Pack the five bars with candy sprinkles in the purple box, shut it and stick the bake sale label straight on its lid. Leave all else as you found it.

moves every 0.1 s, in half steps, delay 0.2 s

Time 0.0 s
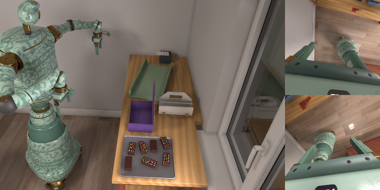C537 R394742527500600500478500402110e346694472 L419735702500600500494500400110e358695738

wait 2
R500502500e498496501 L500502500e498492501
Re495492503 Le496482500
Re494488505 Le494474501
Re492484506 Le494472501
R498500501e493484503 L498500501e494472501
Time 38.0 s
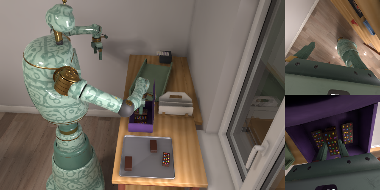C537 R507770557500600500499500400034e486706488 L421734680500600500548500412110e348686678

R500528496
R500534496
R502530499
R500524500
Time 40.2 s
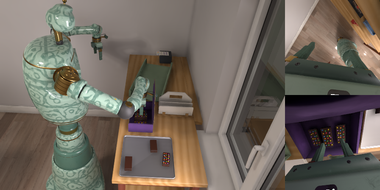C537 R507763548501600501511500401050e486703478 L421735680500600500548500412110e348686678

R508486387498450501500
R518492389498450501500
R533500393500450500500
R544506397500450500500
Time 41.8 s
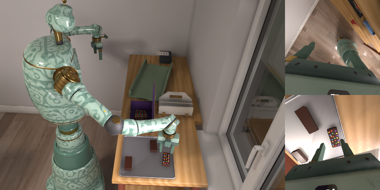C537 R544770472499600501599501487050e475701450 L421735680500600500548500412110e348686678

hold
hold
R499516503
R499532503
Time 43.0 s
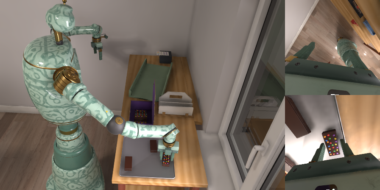C537 R544784471500600500599500490050e477706457 L421735680500600500548500412110e348686678

R498498501500500500497
hold
R499500498500500500497
hold
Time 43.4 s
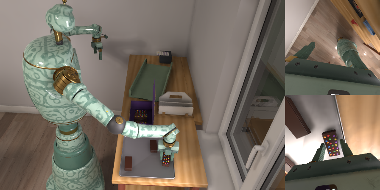C537 R545784471500600500599500490047e477706457 L421735680500600500548500412110e348686678

R500500500502500499497
hold
R500498500500500500497
hold
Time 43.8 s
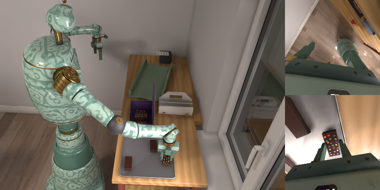C537 R545784471500600500599500490041e477707457 L421735680500600500548500412110e348686678

R498494501
R498476501500500500497
R496452502500502500500
R487428511500510500500
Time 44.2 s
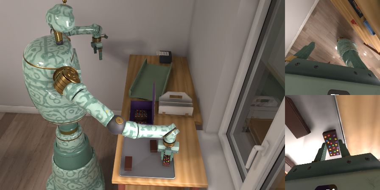C537 R544784471500600500599500490038e477706457 L421735680500600500548500412110e348686678

R472416525500518500500
R449430547501532502497
R428454563501546502496
R417470573501552502500
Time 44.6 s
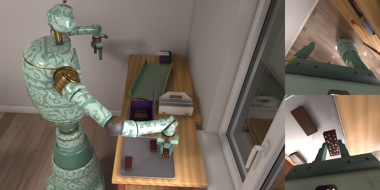C537 R542771474501600500599499483036e474701449 L421735680500600500548500412110e349686678

R416472576501554502500
R419474576500556504500
R422474577501556502500
R428478586501556502500
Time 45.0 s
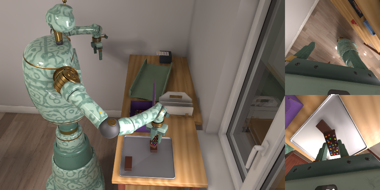C537 R527763488501600500587499450033e470698442 L421735680500600500548500412110e349686678

R435484591501558502500
R450492599501560502500
R464500606501560502500
R480508611501558502500
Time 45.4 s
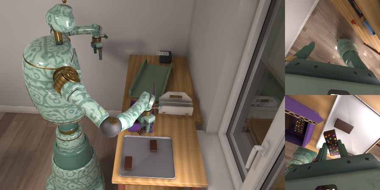C537 R512758506501600500560499420033e472697444 L421735680500600500548500412110e349686678

R494516612501556502500
R500526606500552500500
R503534594500546500500
R502542559502530499500
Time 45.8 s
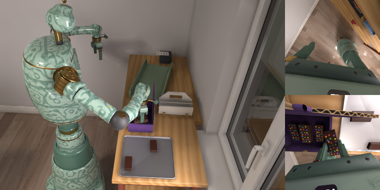C537 R507760528500600500522500402033e481701461 L421735680500600500548500412110e349686678

R502544523
R501530502502502499500
hold
R500500500
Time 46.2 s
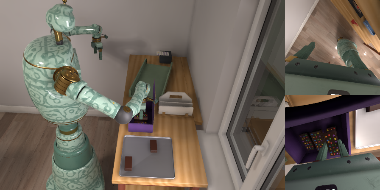C537 R508767542500600499500499400033e484706473 L421735680500600500548500412110e349686678

hold
R499502498
R499514498500502500500
R497528499
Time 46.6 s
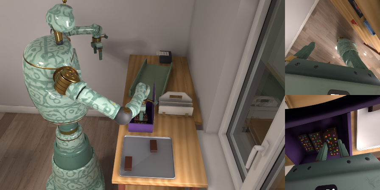C537 R508770542500600500499500400033e483707474 L421735680500600500548500412110e348686678

R497534499
R497532499
R498526501
R500520500
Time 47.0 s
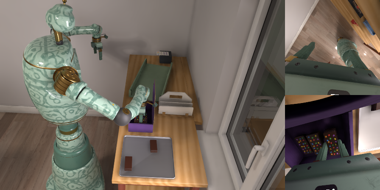C537 R508774542500600500499500400033e482709474 L421735680500600500548500412110e348686678

hold
R499502498
hold
hold
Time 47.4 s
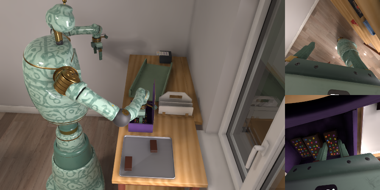C537 R507779542500600500499500400033e481711475 L421735680500600500548500412110e348686678

R500500500500500500517
hold
hold
hold
R499494498
